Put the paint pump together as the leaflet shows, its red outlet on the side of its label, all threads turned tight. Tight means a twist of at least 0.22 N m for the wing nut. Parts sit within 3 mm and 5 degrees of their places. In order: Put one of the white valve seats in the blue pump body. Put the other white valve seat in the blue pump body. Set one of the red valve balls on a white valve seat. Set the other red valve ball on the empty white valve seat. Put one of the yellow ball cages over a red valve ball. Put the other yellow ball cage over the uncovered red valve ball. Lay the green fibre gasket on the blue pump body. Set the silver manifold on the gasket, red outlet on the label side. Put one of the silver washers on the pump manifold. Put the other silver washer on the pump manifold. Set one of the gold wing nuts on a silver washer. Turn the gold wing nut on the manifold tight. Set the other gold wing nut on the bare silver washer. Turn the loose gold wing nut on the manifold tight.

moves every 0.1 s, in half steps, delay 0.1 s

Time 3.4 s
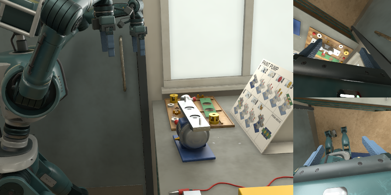C518 R458543516499600500532500405110e442504444 L481560605500600500468500595110e411518627

hold
R500494500 L500494500
R500482500e500482500 L500480500e500482500
R500468500e500464500 L500466500e500464500
R500462500e500458500 L500464500e500458502
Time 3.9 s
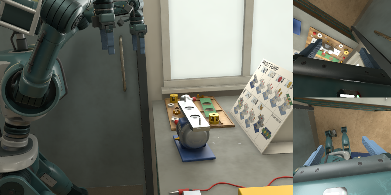C518 R458540516499600500532500405110e442503444 L482557605500600500468500595110e411517627

R500470500e502468500 L500472500e500468502
R500486500 L500486500
hold
hold
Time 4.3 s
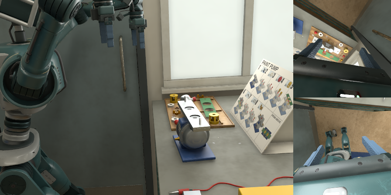C518 R458535516499600500532500405110e442496444 L481552605500600500468500595110e411510627

hold
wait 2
B501500496
B502500488
B503500479
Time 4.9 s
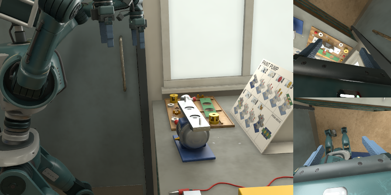C518 R458535516499600500532500405110e442496444 L482552605500600500469500595110e411510627

B504500470
B505500462
B507499454
B508499447
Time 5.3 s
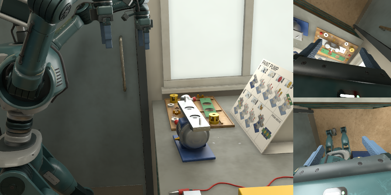C518 R458535509499600500524500403110e437496438 L490552596500600500477500597110e421510624

B509499440
B509499434
B510499429
B511499425
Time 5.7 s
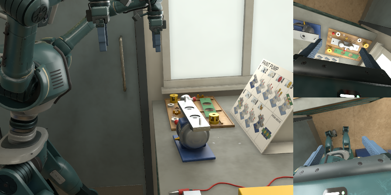C518 R458535494499600500506500400110e424496429 L504552574500600500495500600110e442510614

B512499422
B512499419
B512499419
B511499418
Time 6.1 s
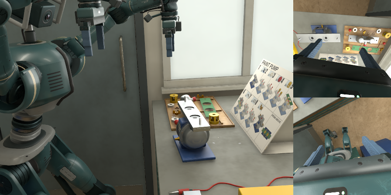C518 R454535478499600501486500401110e405496420 L516552547500600500515500599110e465510596

B511499419
B511499421
B511499424
B511499428
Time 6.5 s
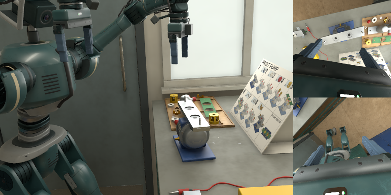C518 R444535458500600501459500409110e383496416 L521552507500600500541500591110e485510571

B510499433
B509499439
B508500445
B507500452
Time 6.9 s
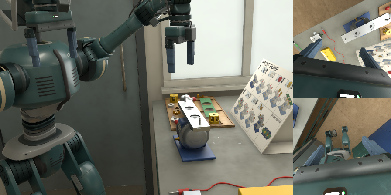C518 R433535445500600501441500419110e365496416 L519552477500600500559500581110e496510548

B506500459
B505499467
B503500476
B502500486
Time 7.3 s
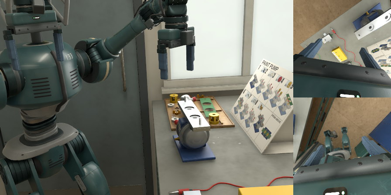C518 R425535439500600501431500427110e353496419 L514552459500600500569500572110e501510532

hold
hold
hold
hold
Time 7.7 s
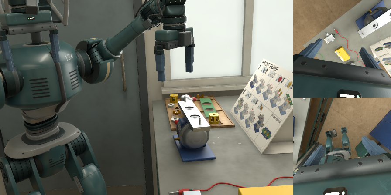C518 R423535437500600501430500429110e351496419 L513552456500600500571500571110e501510529

hold
L500512524500484500460
L501524552500466500460
L504534580500450500460
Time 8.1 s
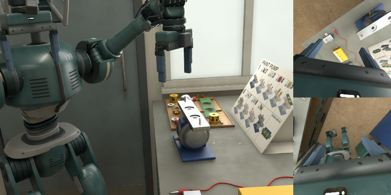C518 R423535437500600501430500429110e351496419 L513554460500600500565500576103e502510531

L503540594500440500460
L502546602500434500461e513508605
L502546604500432502500e507512606
L502546604500432502500e504526604
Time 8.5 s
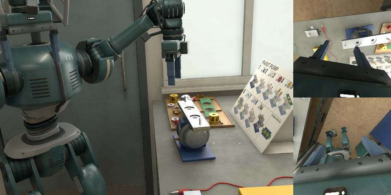C518 R423535437500600501430500429110e351496419 L514563480501600500525500597067e506511552

L502546604500432502500e508550604
L502548604500432500500e510570601
L502546604502432500500e504580598
L503546606502430502500e491582595
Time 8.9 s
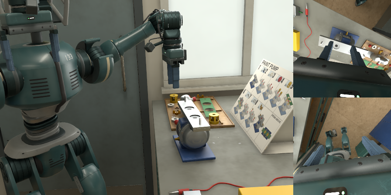C518 R423534438500600501430500429110e351496419 L514573503500600499474501597051e508521575

L502546604500430502500e481592592
L502548602500432500500e473602587
L502548604502432500500
L504546604502432500500
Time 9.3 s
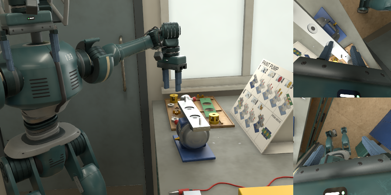C518 R423535438500600501430500429110e351496419 L514582523500600499435501576051e504542596

L504546604502432502500e438604566
L505546606502432502500e424586564
L503548608502430502500e412564561
L503548606502430500500e405544556
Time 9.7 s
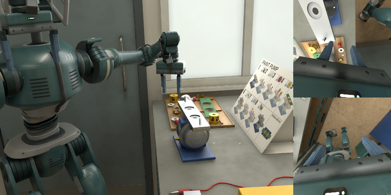C518 R423535437500600501430500429110e351496419 L515593548500600499404500528051e490564611

L505546606502432500500e401520552
L505546606502434500500e400494548
L503546606502432500500e405476540
L502546604502432500500e411462533
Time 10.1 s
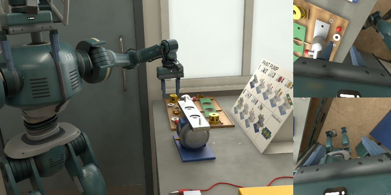C518 R423535438500600501430500429110e351496419 L516603571500600500403500477051e469570622

L504546604500432500500e420466524
L505546606500432500500e431484515
L502546604502432500500e446508505
L502548604502434500500
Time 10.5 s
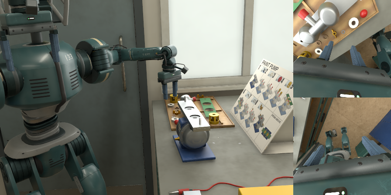C518 R423535437500600501430500429110e351496419 L516613594500600500427500431051e451564628

L502548602500434500500
L502546602500434500500e474516499
L502544598502436500500e482520498
L502538582502446500500e488518497
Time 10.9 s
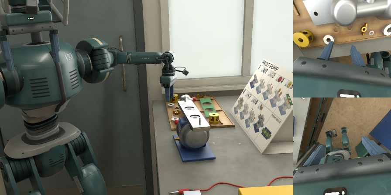C518 R423535437500600501430500429110e351496419 L517623616500600499469499405051e443567628

L502526562500460500500
L501514534500478500500
hold
hold
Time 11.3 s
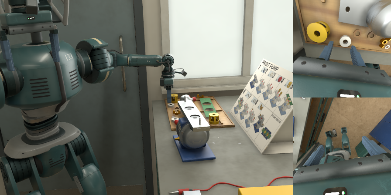C518 R423535438500600501430500429110e351496419 L517628627500600500495500400051e442569627

hold
L507512491
L512524483500500498500
L511528487
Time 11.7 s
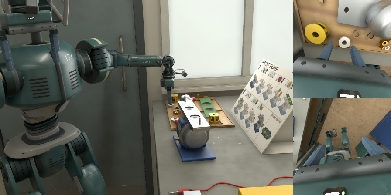C518 R423535438500600501430500429110e351496419 L518630626500600500494500400051e443569627

L504524496
L500516500
hold
hold
